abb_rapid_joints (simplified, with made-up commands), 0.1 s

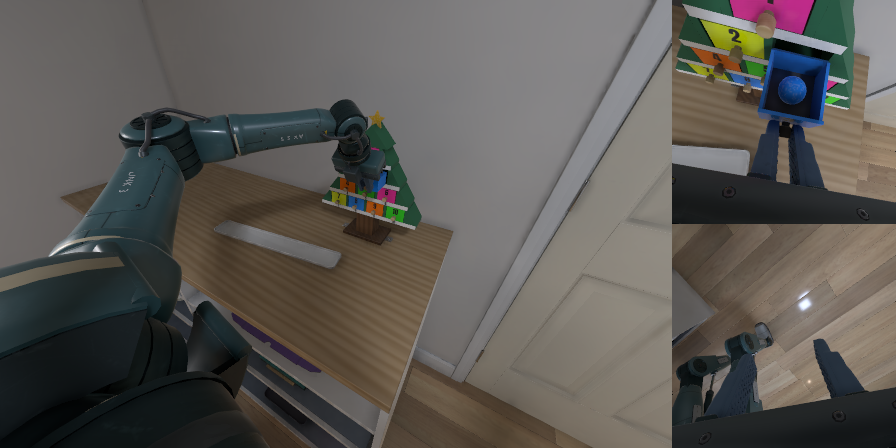R joints 18 125 -42 134 104 -55 36, 248 -420 118, -1 0 -100, -26 -97 1, 60. L joints 111 60 -106 91 -101 67 -137, 593 372 228, 52 8 -85, 16 -99 0, 12. Torso joints 408. Base. Head 40 34. Camera 97 57 505, 63 53 -56, 64 -77 0
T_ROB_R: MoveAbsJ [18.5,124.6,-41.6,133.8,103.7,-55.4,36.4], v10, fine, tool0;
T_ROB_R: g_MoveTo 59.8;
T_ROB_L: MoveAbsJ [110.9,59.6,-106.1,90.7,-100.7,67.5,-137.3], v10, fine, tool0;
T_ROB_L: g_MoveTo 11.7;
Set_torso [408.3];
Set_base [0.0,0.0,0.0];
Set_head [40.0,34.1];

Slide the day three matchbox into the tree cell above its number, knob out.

T_ROB_L: MoveAbsJ [110.5,58.8,-105.9,89.4,-100.5,67.1,-137.8], v60, fine, tool0;
T_ROB_L: g_MoveTo 7.9;
